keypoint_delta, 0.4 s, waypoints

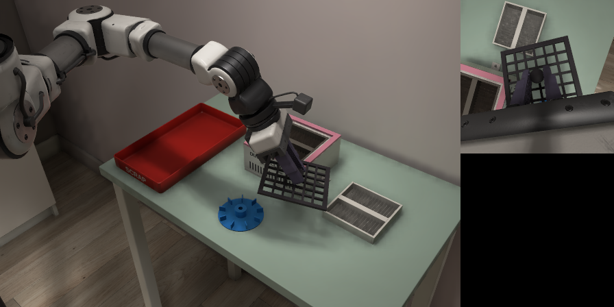R 96 558 662, 48 87 -14, -22 -4 -98, 20. Base. Camera 674, -3 61 79, 100 5 0

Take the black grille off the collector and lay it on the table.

R496528470504483429500486474 B500500500
